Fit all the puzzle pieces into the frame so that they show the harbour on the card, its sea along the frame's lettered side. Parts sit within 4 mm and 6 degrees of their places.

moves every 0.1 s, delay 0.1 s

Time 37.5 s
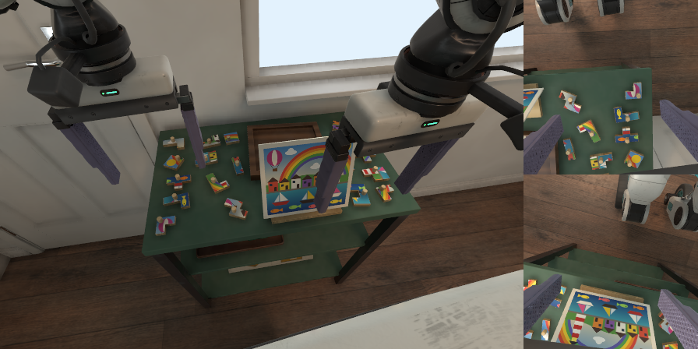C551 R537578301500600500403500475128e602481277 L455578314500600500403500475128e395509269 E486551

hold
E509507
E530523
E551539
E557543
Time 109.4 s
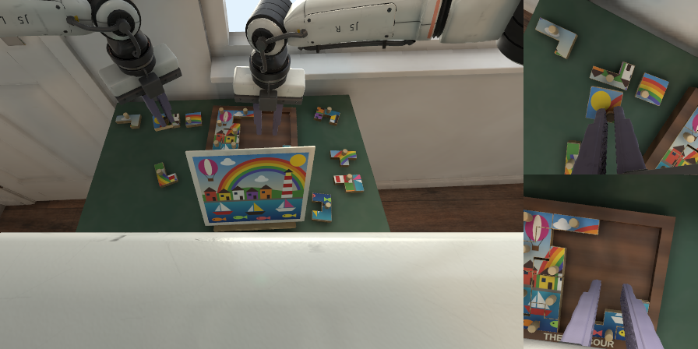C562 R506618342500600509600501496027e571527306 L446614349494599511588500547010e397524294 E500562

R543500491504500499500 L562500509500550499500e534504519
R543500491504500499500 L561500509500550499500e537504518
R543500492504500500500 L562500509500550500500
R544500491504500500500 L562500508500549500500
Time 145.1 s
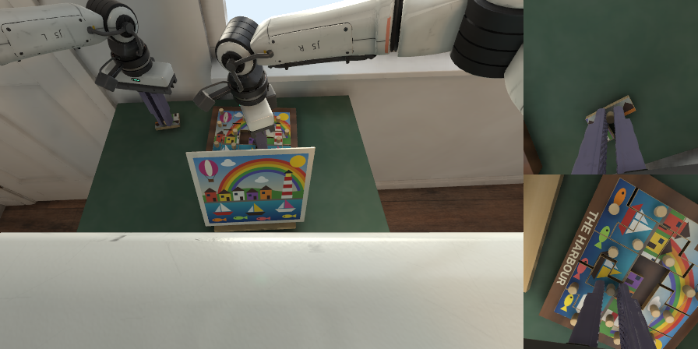C562 R498622336511599503469500595018e556530307 L432626358499600500401499514010e398537295 E500562

R511488500500502501540 L507475498500491500500
R521489501499504502540 L512478498500483500500
R531488501499506502540 L518484497500474500500
R541485501499508502540 L525492496500465500500
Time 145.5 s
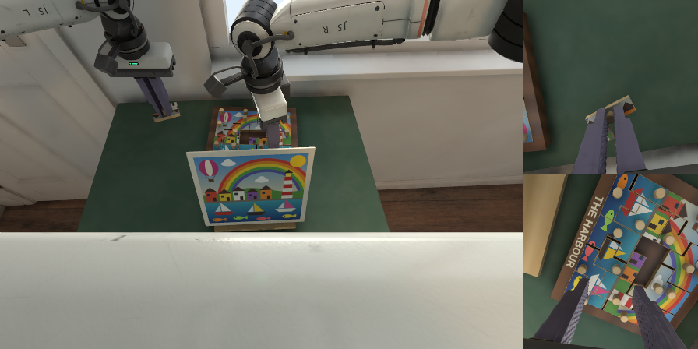C562 R507615336509600502475500597058e567525307 L437616357499600500401499487010e398531295 E500562

R548483502499510503540 L530497495500459500500e515494507
R552482503499510504540e552488484 L532500494500456500500e516494508
R553481502499510503538 L533500494500454499500e517498509
R550482502499510503500 L533500494500454499500e516497507
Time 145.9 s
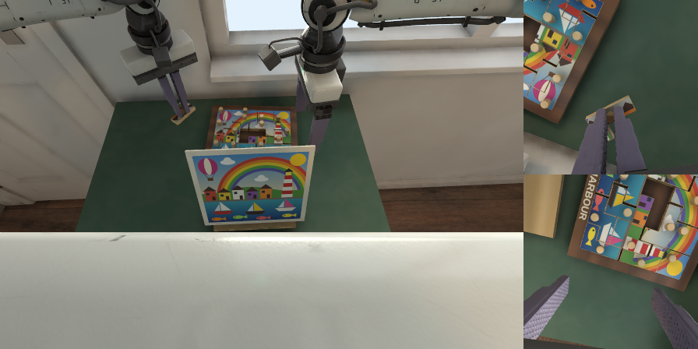C562 R529606338504600501490500599128e589519300 L451614355499600500430499429010e405528299 E500562

R545485501499509503500 L532501494500454499500
R536488501500507502500 L532501494500453500500
R526491501500505501500 L532501494500453500500
R516494501500503500500 L532500494500454500500
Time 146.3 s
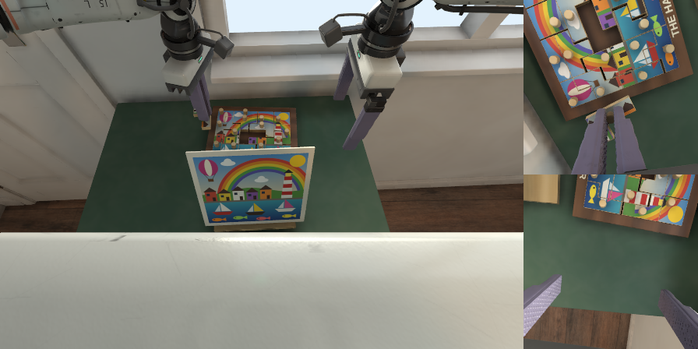C562 R544602338500600500500500600128e601518294 L464615353499600499484499401010e411529302 E500562

R510496501500502500500 L533500494500454500500
L533500495500453500500
L532500495501454499500e523494505
L530500495501457499500e522494504
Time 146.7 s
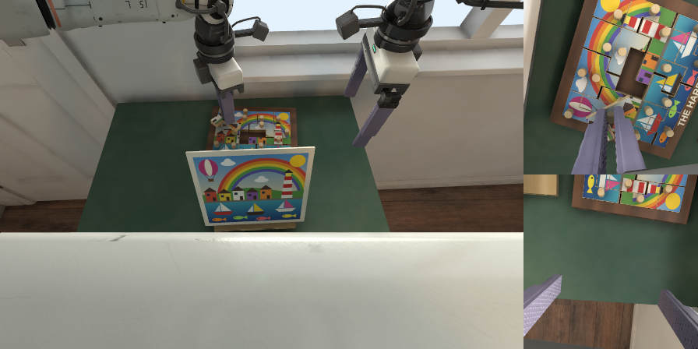C562 R548600338499600500502500600128e605518291 L479615350500600499552499415010e421528305 E500562

L527499495500461500500
L521499496500469500500
L516501497500477500500
L510505499500485500500
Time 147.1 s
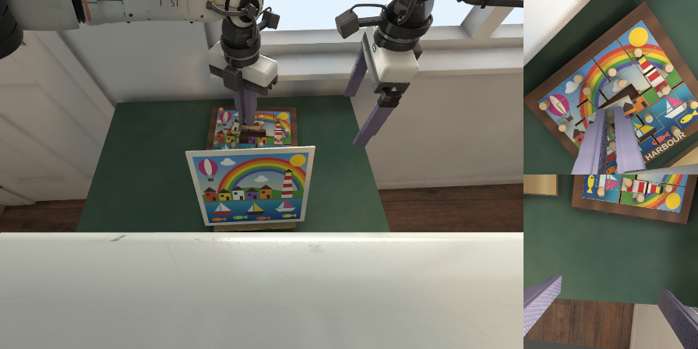C562 R548600338500600500502500600128e605518291 L489615348500600500588500453010e430526306 E500562

L506510499500492500500
L503514499500496499500
L500515500
L499509500
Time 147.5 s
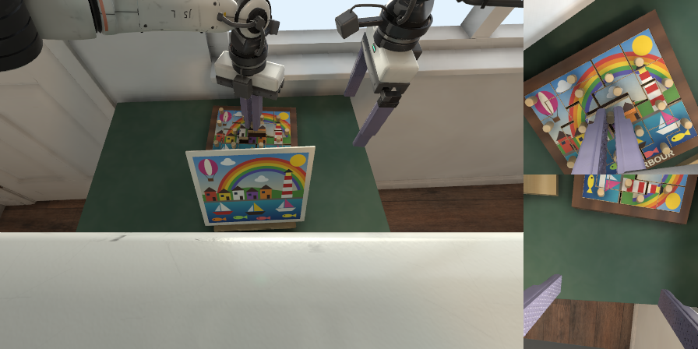C562 R548600338500600500502500600128e605518291 L492620348501600499593499464010e433530306 E500562

hold
L500500500
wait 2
L500501500500500501500
L500502499
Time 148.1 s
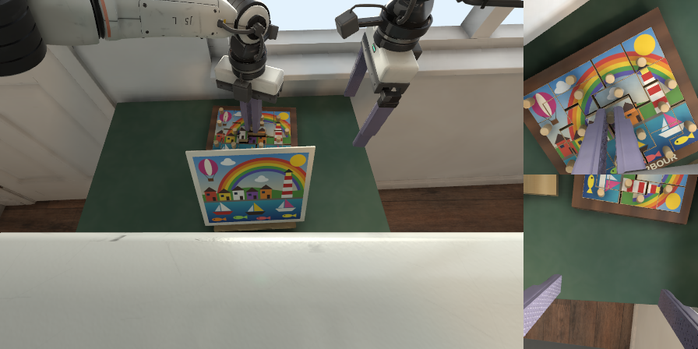C562 R548600338500600500502500600128e605518291 L492621348501600499593499464010e434530306 E500562

L500504499
L500505500
L500505500
L500505499
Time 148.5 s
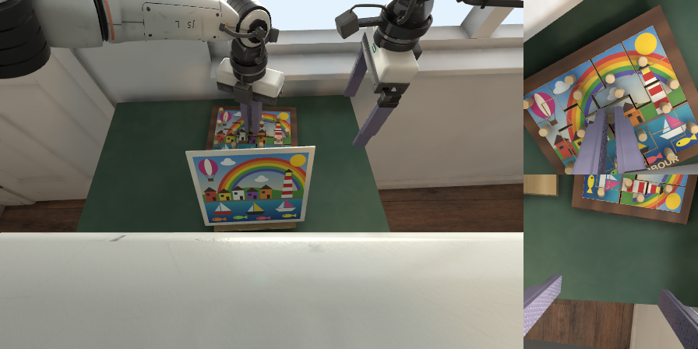C562 R548600338500600500502500600128e605518291 L492622348500600499593500464010e434531307 E500562

L500504500
L500503500500500500510
L501501500500500500508
hold
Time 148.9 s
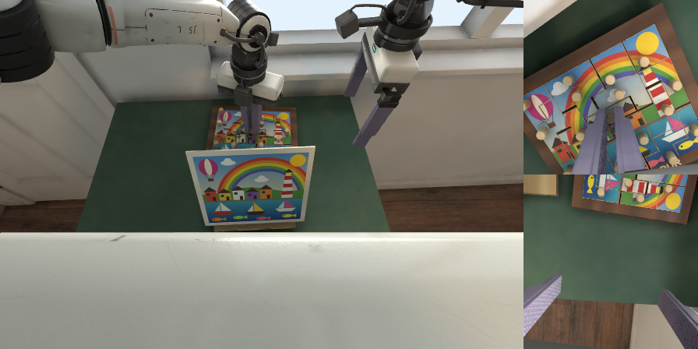C562 R548600338500600500502500600128e605518291 L492624348500600499593500464010e434532307 E500562

L500501500
L500501500
hold
hold
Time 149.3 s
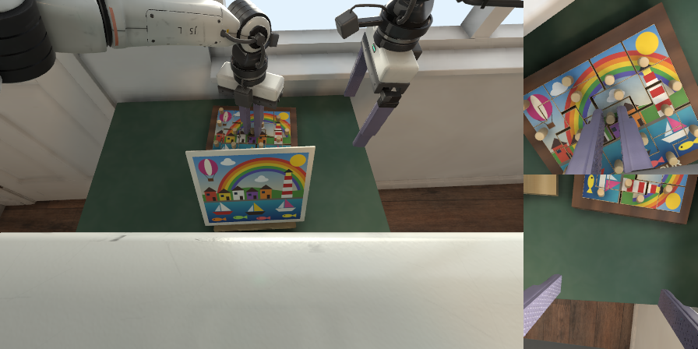C562 R548600338500600500502500600128e605518291 L492624348500600499593500464018e435532307 E500562

hold
L500491500
L499483500500500500540
L495482500500500500540
L488486499500500500540
